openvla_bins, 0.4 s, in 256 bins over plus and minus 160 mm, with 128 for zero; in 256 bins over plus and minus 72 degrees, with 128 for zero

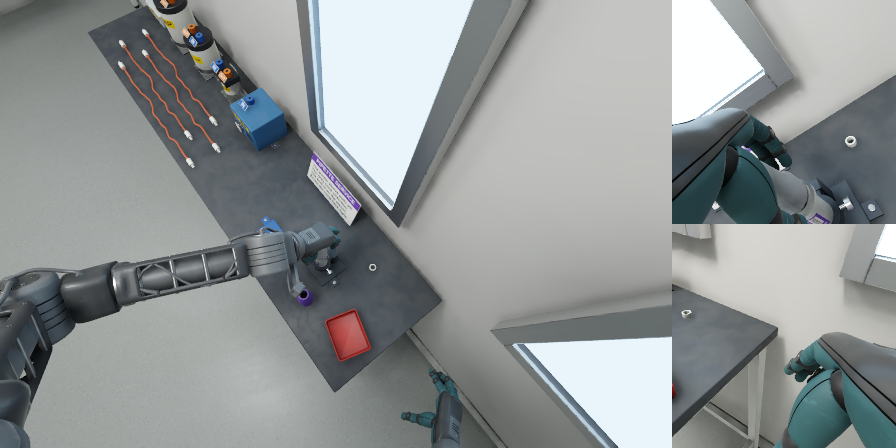R 198 401 774, -32 8 94, 65 -71 28, 96, tips 15 -12 123, 21 106 124, 4 106 125, -13 107 122. L -37 68 803, 1 34 94, -75 62 -22, 50, tips 15 -14 124, 23 -79 125, 6 -79 125, -10 -40 66. Base. Camera 934, 0 -36 -93

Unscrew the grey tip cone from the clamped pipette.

128 128 128 128 128 128 255 128 128 128 128 128 128 128 128 128 128 128 128 128 129 128 129 147 179 133 128 128 128 128 128 128 128 128 128 128 128 128 128 128 128
